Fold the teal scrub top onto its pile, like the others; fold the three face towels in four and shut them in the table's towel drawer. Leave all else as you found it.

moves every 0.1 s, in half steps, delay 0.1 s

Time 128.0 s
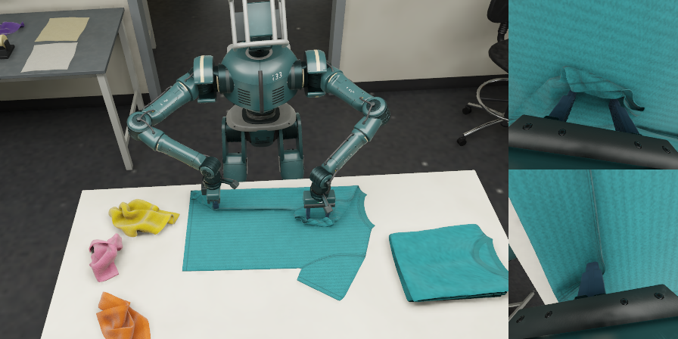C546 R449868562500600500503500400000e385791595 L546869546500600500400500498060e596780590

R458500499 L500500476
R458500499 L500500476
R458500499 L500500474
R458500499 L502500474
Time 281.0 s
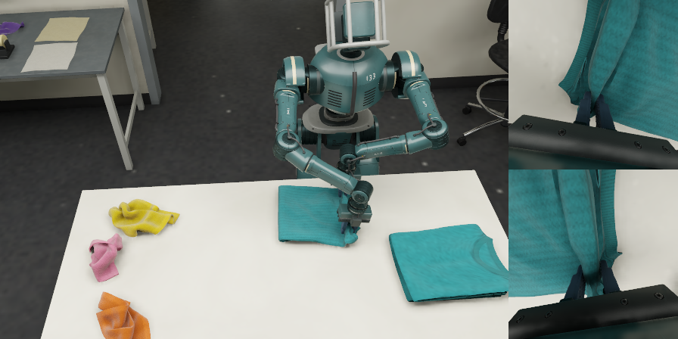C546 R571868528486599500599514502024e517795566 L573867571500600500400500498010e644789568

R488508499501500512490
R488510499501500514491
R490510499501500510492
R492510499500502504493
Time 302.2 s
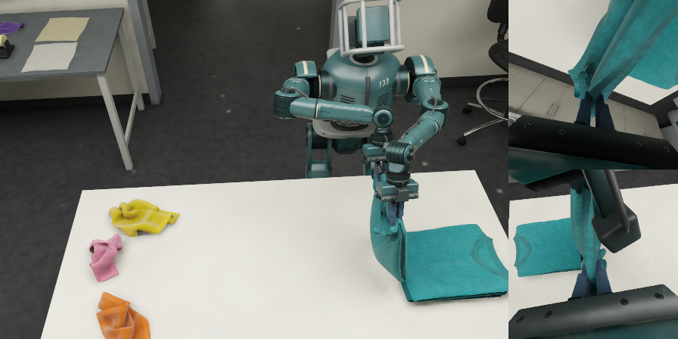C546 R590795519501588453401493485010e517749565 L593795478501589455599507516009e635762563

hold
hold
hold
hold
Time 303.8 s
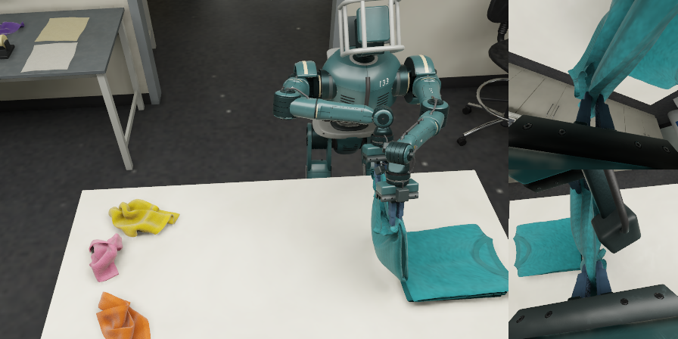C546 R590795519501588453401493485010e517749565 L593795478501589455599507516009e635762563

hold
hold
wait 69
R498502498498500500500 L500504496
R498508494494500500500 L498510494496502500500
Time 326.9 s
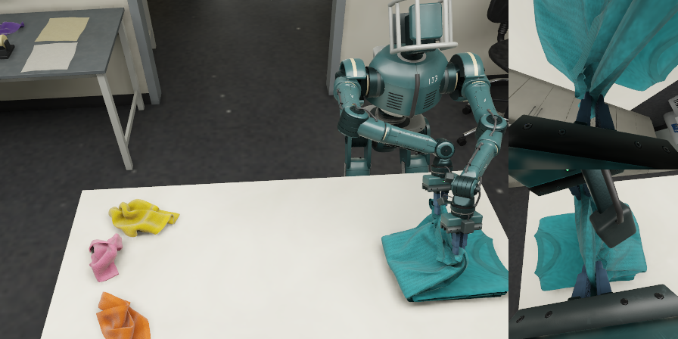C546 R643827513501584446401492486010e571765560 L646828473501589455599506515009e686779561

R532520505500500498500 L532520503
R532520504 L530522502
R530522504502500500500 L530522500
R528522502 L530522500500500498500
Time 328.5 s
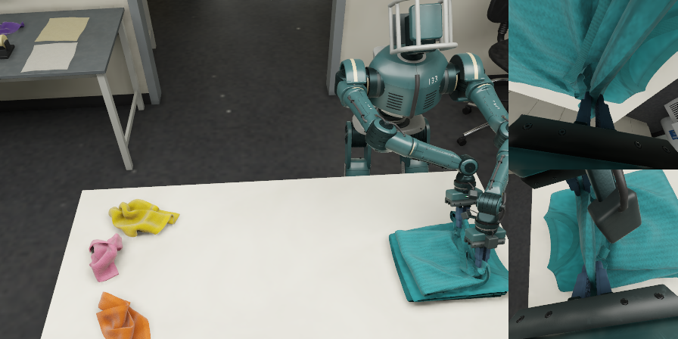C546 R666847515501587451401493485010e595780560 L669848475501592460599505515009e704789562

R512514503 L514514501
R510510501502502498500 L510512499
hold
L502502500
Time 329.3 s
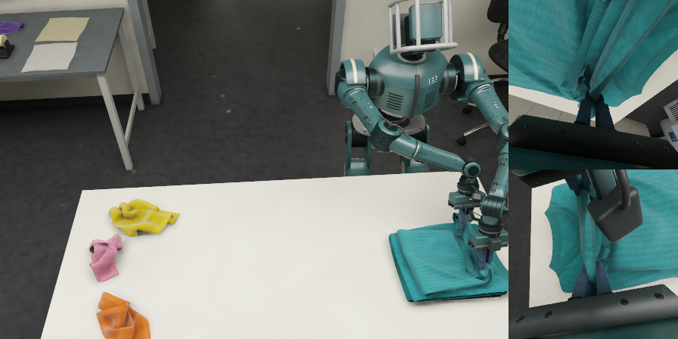C546 R669850515501588452401493485010e599782561 L672851475501592461599505516009e706791562

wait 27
R500500500500500500522 L500502500500502500524
hold
hold
L500500500
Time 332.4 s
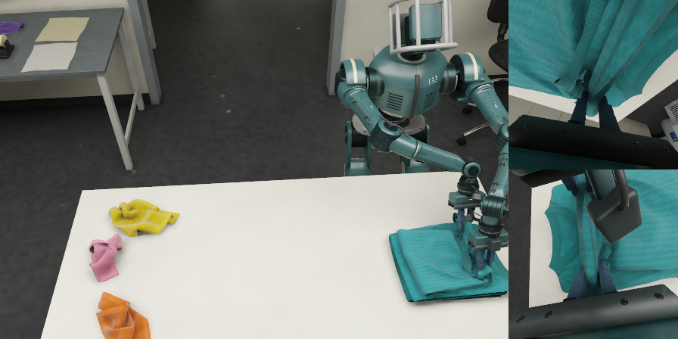C546 R669850515501588452401493485024e599782561 L672851475501592461599505515024e706791562

hold
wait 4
R500492500 L500492498
R502482500 L502482498
R502470500e500476500 L502470500e502494498
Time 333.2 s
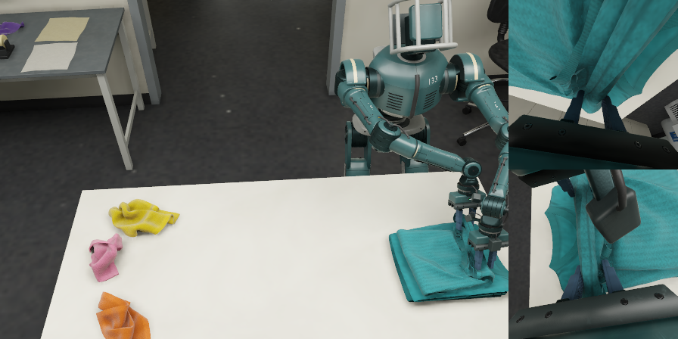C546 R669850515501588452401493485032e599782560 L672851475501592461599505515033e706790562

R502462498500500498497 L502462500500498500497e506480500
R494462498 L494464500e502474500
R484470499500502500496 L486470499498500500495
R470478500498502500500 L470478500498500500497
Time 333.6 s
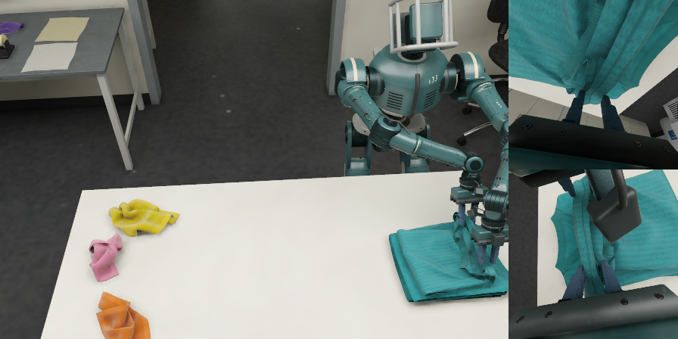C546 R669843515502587452401494485029e597778560 L672844475501592461599506515030e707787562

R460486499498500500495 L460486499498500500497
R454490498498500500497 L454490500498500500500
R454492498498500500500 L454490498498500500493
R458492501498500502496e460480497 L456490499498500500500
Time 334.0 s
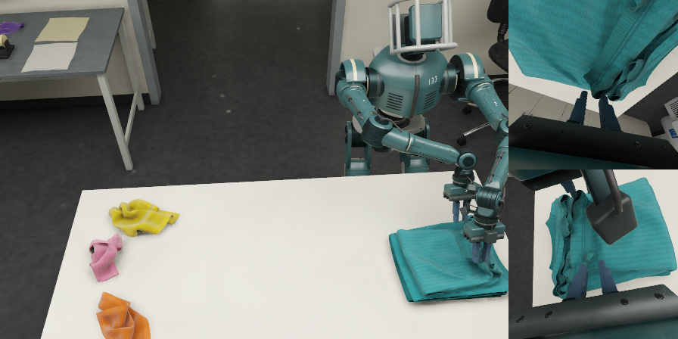C546 R662839515501587450401494486023e589775559 L665841475501591459599506515022e702785561

R460492499498500502494 L460492499498500500500
R466494499498500500500 L468494499498500500500
R476496500 L476498500498500500500
R488498499
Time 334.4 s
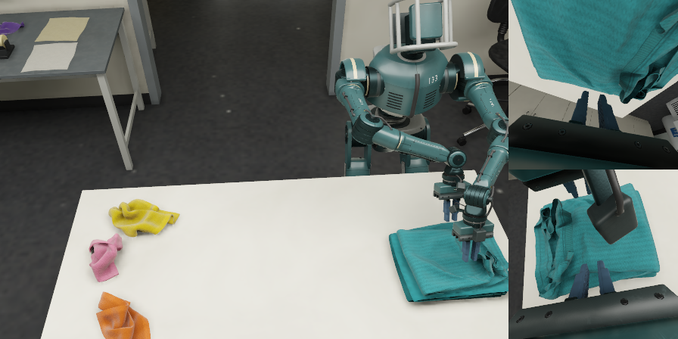C546 R653838515501586449401493486017e581771558 L656839475501591458599506515018e696784561

L498498500500500500497
R500500500
hold
hold
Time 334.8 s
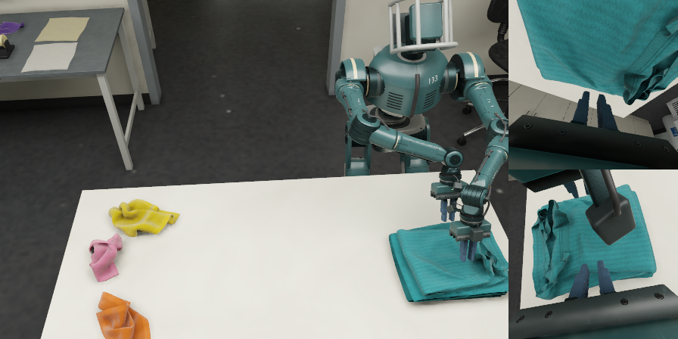C546 R652837514501586449401493486017e580771558 L655838474501591458599506515015e695784561

hold
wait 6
R506504498 L504504500500500498500
R514508497498502498500 L510508501500502496500
R520512498498504494500 L516514501500504496500
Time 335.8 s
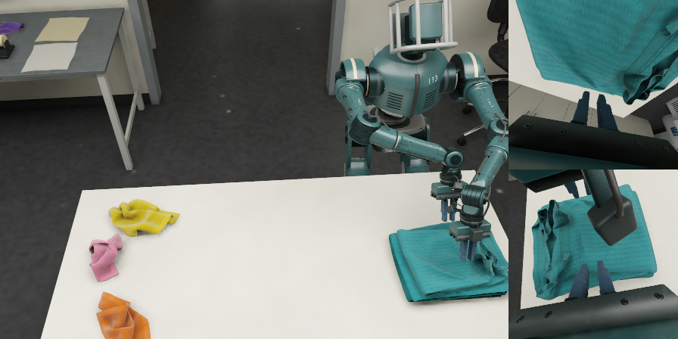C546 R652838514501586449401493486017e580771558 L655839475502591458599505515015e695784561

R524516496499504492500 L520516502500504494500
R530518496499504492500 L522518502501504492500
R532520497499504492500 L524520504501504492500
R535520495499504492500 L526522504503504492500
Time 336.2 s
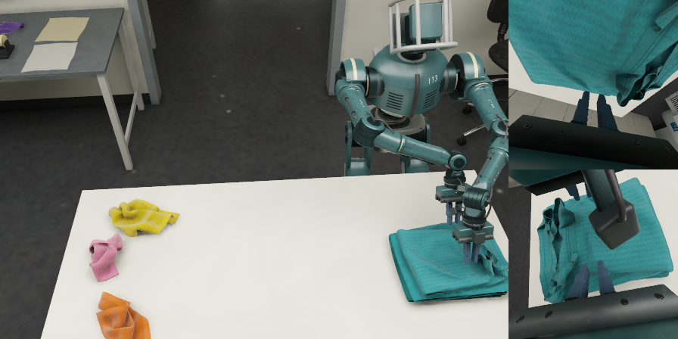C546 R658841514504585448401499489017e584774558 L659842475505591458599500512015e697786561

R535520495499504492500 L526522502503504492500
R533520495499504492500 L526520502501506492500
R533522495501504492497 L526520502501506492500
R526524496501502492500 L520524502500504494500
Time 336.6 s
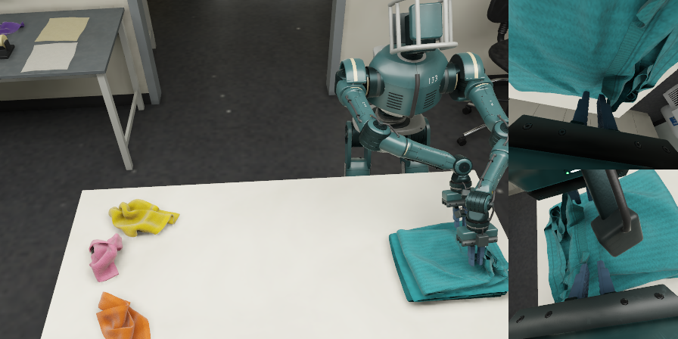C546 R665845512508585447400504492016e589779559 L665847476509591459599494508015e699787561

R516528497498502494500 L514528501500502496500
R508532499 L508532503
R504532500 L502530500
R500526500 L500526500
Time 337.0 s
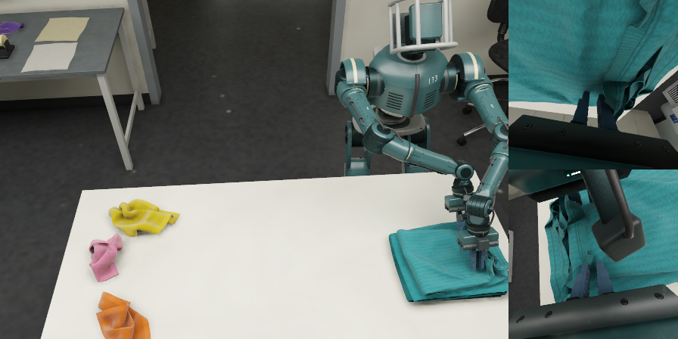C546 R668852512510584447401508494014e593783559 L668853476510591459599492507015e700790562

R498518500 L498520500500500500497
R500510500 L500510500500500500508
R500504500
hold
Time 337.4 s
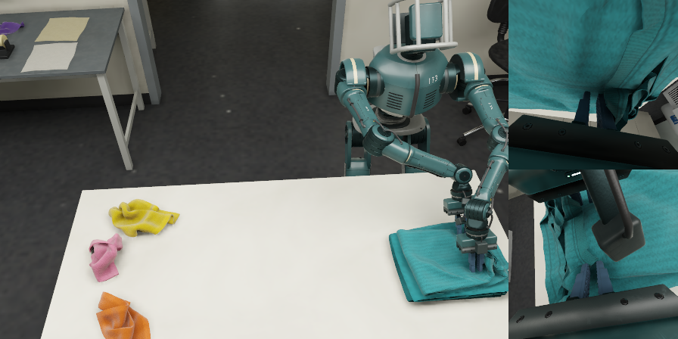C546 R668855512510584447401508494014e593786559 L667856476510591459599492507013e699792562

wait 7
R500502500 L500502500
L500504500
R500504500 L500506500
hold
L500504500
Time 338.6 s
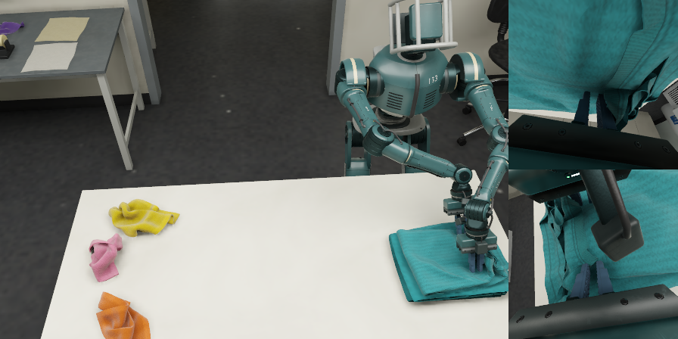C546 R668855512510584447401508494014e593786559 L667857476510591459599492507013e699793562

hold
R500502500 L500504500
hold
R500504500
hold
L500504500
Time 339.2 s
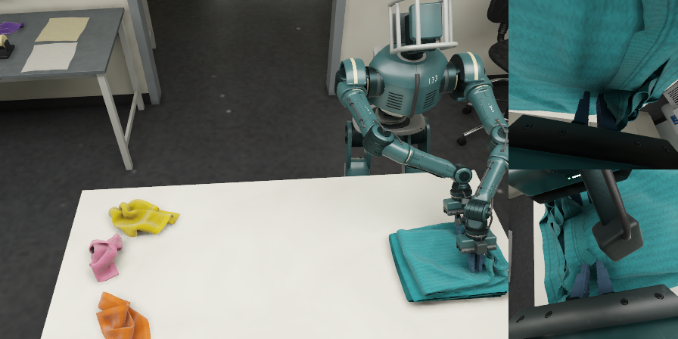C546 R668855512510584447401508493014e593786559 L667857476510591459599492507013e699793562

hold
hold
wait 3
R502502500502500500509 L502504500502500500510
R506502500 L506502500
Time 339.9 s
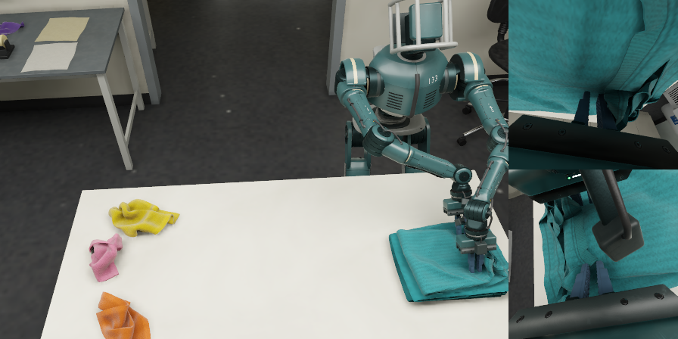C546 R668855512510584447401508493014e593786559 L667857476510591459599492507013e699793562

R510502501500500500513 L510502501500500498517
R510502501 L510502501
R510502499500500500510 L510504499500500500511
R510502499 L510504499
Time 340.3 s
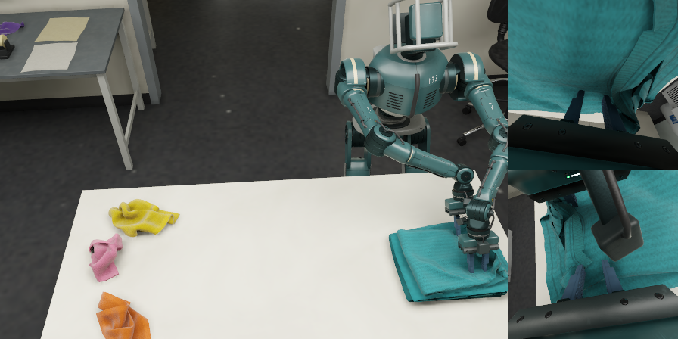C546 R670855512510584447401508494036e595786560 L669857476511591459599491507037e700793562

R512504501500500500510 L510504501500500500510
R512502501 L510504501500500500500
R514502501500500500509 L510504501500500500510
R514504501 L512504499
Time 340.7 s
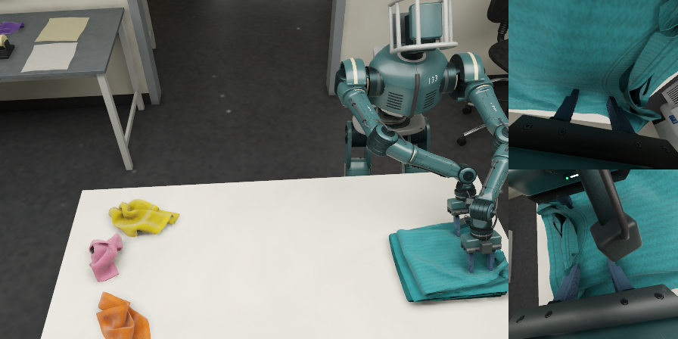C546 R672855512510584446400508494054e597787560 L672857476511591459599492507055e702793562

R512504501502500500510 L510502501502500500511
R512502501 L510504501
R510502501500500500509 L510504501500502500510
R512502501 L512504499
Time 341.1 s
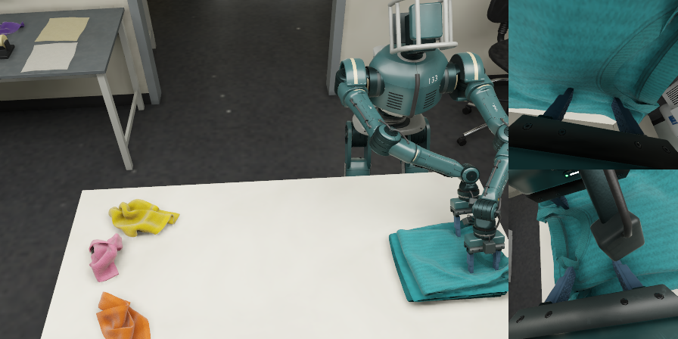C546 R675855512510584447400507494072e600787561 L674857476510591459599492507075e704793563

R510502499500500500510 L512504499500500500511
R512502499 L512504501
R510502501500500500509 L510502501500500500511
R510502501 L512504499
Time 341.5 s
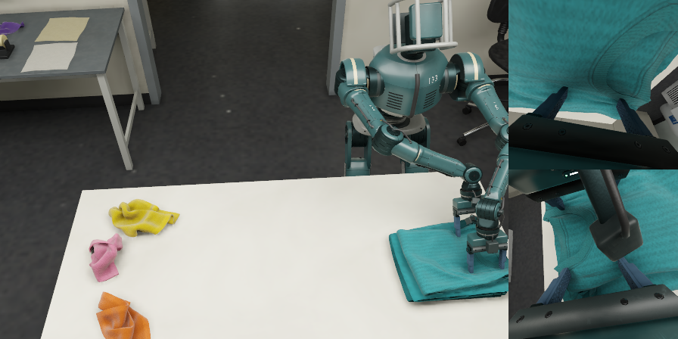C546 R677855513509584447400507494090e602788562 L676856476510591459599492507094e707793563

R510502499500500498509 L510504501500500500510
R512502499 L512504501
R510504499 L508502501
L506504498502500498500
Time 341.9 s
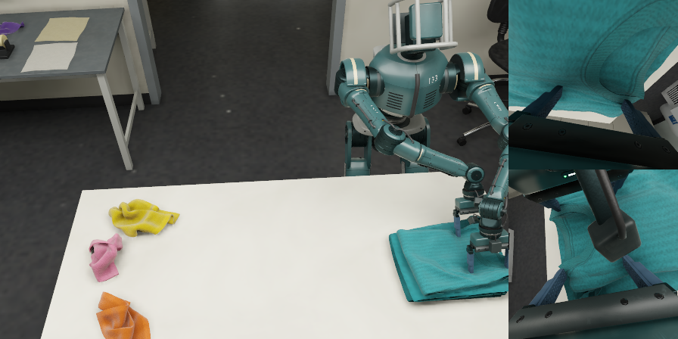C546 R679855513510584446400507493102e604788563 L678856477510591459600493507108e709793563

R502502500
hold
hold
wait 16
R502490500 L502492500
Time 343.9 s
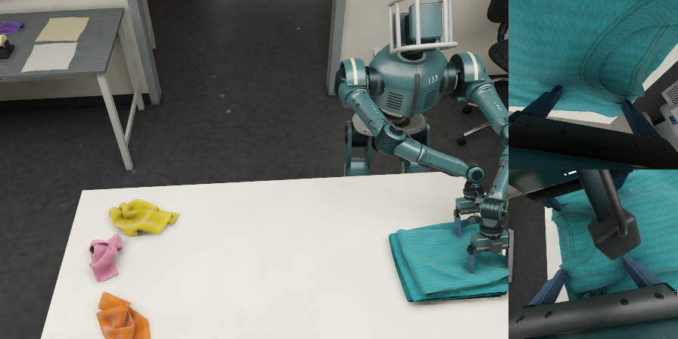C546 R679855513510584446400507493102e605789563 L679856476510591459600492506108e709793563

R502478500502500498500 L502478500
R500462500 L502462500500498498500
R498452500502500500500 L500452502
R489446507504500502500 L499446508
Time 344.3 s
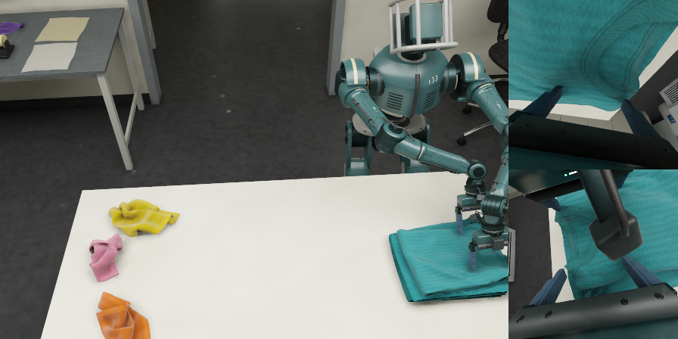C546 R679850513510584447401508494102e604786562 L679851477511591460599492507108e710791563

R479446514504500502500 L501448512502500502500
R470448522504500504500 L501448516502500504500
R466452525506500504500 L499450518502500506500
R464454527508500507500 L498452520502500506500
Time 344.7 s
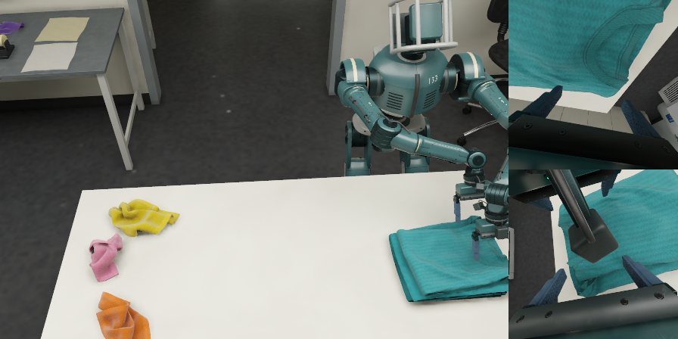C546 R675839516508586450400506493102e599779561 L679840479509591460600493507108e714785564

R464454527508500507500 L500454520502500506500
R464452527506500506500 L500452520502500506500
R464452527506500506500 L500454520504500506500
R468456526506500504500 L499456518e517476509
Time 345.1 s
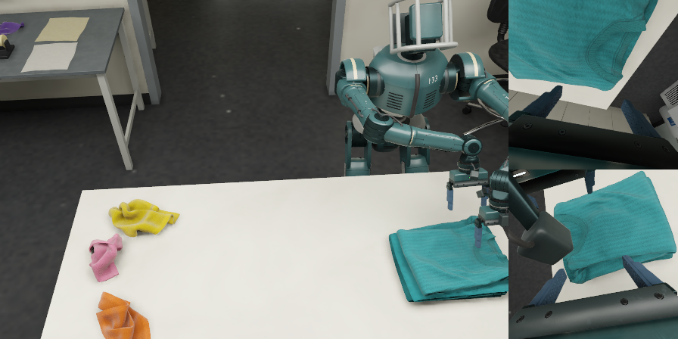C546 R667829522505588453400502493102e591772559 L679830484505592461600498507108e720781566

R470462522506500504500 L499462516502500504500e513474507
R476470518504500504500 L501468514502500504500
R483476513504500504500 L501478510
R491486507 L500486506
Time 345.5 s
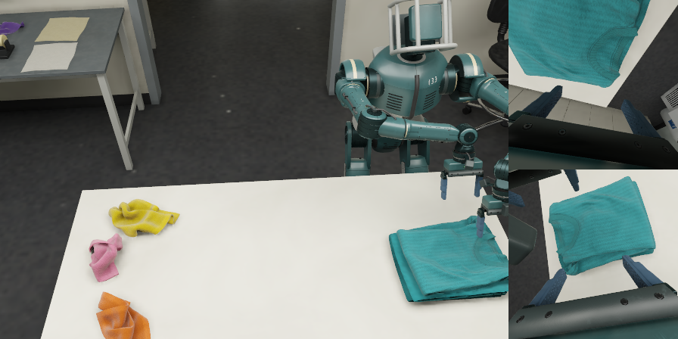C546 R661821527502590456400499493102e586767559 L679822487502593462600501507108e723777567

hold
hold
hold
hold
R488502503502498500500 L505502508502498502500
